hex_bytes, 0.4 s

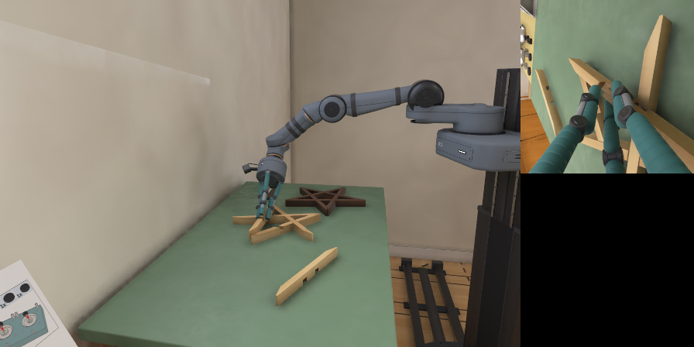R -4 438 1222, -20 65 -73, -75 38 54, 19. Base. Camera 486, -1 24 97, 100 3 0

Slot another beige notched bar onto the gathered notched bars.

7B6824847800800800FFF800800800
